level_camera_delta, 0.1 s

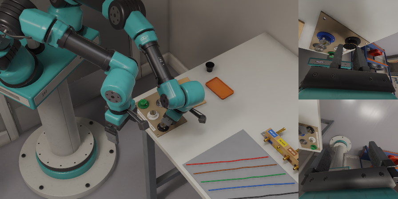R -127 1242 990, 0 100 0, -53 0 -85, 94. L 25 1446 1195, -40 90 18, -46 -3 -89, 27. Camera 1499, -2 75 67, 100 3 0

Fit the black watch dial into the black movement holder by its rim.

L494501487499503499492
